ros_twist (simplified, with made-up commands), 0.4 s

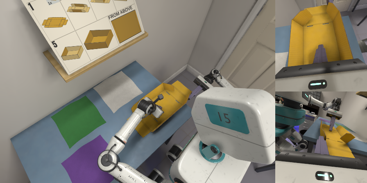R 303 -334 28, 9 98 -17, 99 -7 13, 0. L 399 -137 19, -5 -58 -81, -100 9 -1, 0. Base. Camera 183 332 969, 36 -41 -84, -73 -69 2

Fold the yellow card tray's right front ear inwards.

right_twist: {linear: {x: 0.057, y: 0.024, z: 0.019}, angular: {x: -0.21, y: 0.16, z: -0.01}}
right_gripper: {position: 0.000}
left_twist: {linear: {x: 0.000, y: 0.000, z: 0.000}, angular: {x: 0.00, y: 0.00, z: 0.00}}
left_gripper: {position: 0.000}
cmd_vel: {linear: {x: 0.000, y: 0.000}, angular: {z: 0.000}}
